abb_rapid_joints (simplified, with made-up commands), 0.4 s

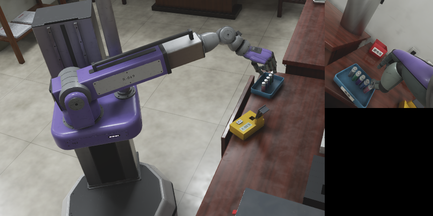R joints -98 96 118 -35 -53 49, 21 748 102, 10 28 -95, 47 83 29, 19, tips 15 20 122, 15 72 123, 6 37 87, -9 31 79, -19 32 71. Torso joints 500. Camera 1146 284 990, -75 2 -66, 13 98 -12
MoveAbsJ [-98.4,95.8,118.4,-35.5,-52.8,48.8], v10, fine, tool0;
g_MoveTo 19.3;
Set_thumb [14.9,19.8,121.8];
Set_index [15.2,71.5,122.7];
Set_middle [6.3,36.8,86.9];
Set_ring [-8.8,30.9,78.6];
Set_little [-18.5,32.5,70.6];
Set_torso [500.5];

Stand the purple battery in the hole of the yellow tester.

MoveAbsJ [-99.1,94.6,124.2,-33.5,-51.2,47.6], v80, fine, tool0;
g_MoveTo 17.8;
Set_thumb [14.9,20.8,121.8];
Set_index [15.2,73.5,122.7];
Set_middle [6.3,35.8,86.9];
Set_ring [-8.8,30.9,77.6];
Set_little [-17.5,32.5,70.6];
